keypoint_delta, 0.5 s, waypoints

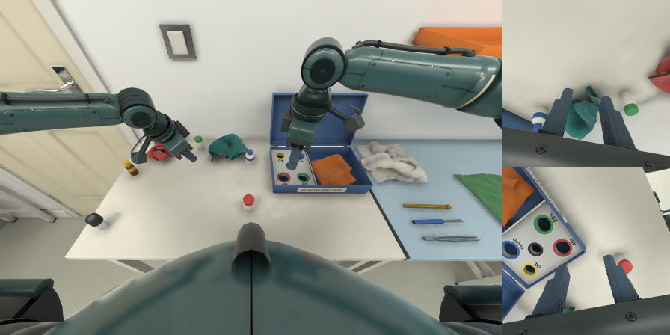R 108 299 301, -2 100 -1, -36 -1 -93, 44. L -196 367 388, 16 93 34, -69 -15 71, 35. Base. Head 0 48. Camera 489, 0 74 67, 100 0 0

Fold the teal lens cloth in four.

R501499498502499500504499499 L541558524485481526503473569 B500500500 E499500
